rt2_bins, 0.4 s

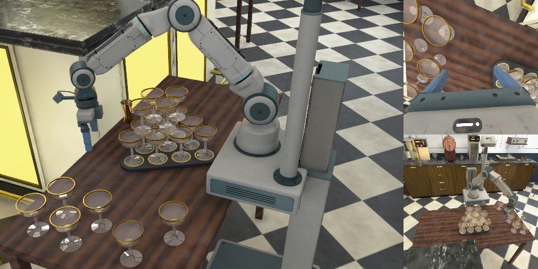R 557 255 233, 0 0 -100, 40 -92 0, 106. Base. Camera -194 1251 1015, 29 -79 -54, -94 -35 1

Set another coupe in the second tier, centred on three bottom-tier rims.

0 150 187 91 128 129 110 8 128 128 128
